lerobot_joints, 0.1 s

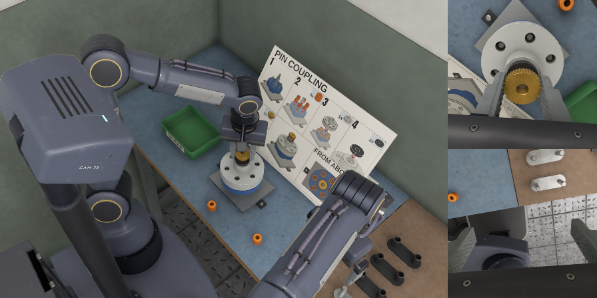R joints -10 -2 5 98 -19 89 17, 351 -230 276, 0 0 -100, 0 -100 0, 110. L joints -25 18 -7 104 -19 66 -108, 410 137 153, 0 0 -100, -70 71 0, 38. Torso joints 487. Base. Camera -32 -420 1133, 34 49 -80, 82 -57 0
{"right_j1.pos": -10.1, "right_j2.pos": -1.5, "right_j3.pos": 5.2, "right_j4.pos": 97.9, "right_j5.pos": -19.2, "right_j6.pos": 89.3, "right_j7.pos": 16.6, "right_grip.pos": 100, "left_j1.pos": -25.1, "left_j2.pos": 18.3, "left_j3.pos": -6.6, "left_j4.pos": 103.9, "left_j5.pos": -18.5, "left_j6.pos": 65.7, "left_j7.pos": -108.0, "left_grip.pos": 35, "t1.pos": 486.6, "forward.pos": 0.0, "left.pos": 0.0, "turn_left.pos": 0.0}

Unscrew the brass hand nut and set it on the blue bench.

{"right_j1.pos": -10.1, "right_j2.pos": -1.5, "right_j3.pos": 5.2, "right_j4.pos": 97.9, "right_j5.pos": -19.2, "right_j6.pos": 89.3, "right_j7.pos": 16.6, "right_grip.pos": 100, "left_j1.pos": -28.3, "left_j2.pos": 18.4, "left_j3.pos": -10.6, "left_j4.pos": 103.8, "left_j5.pos": -17.3, "left_j6.pos": 65.4, "left_j7.pos": -81.7, "left_grip.pos": 22, "t1.pos": 486.6, "forward.pos": 0.0, "left.pos": 0.0, "turn_left.pos": 0.0}
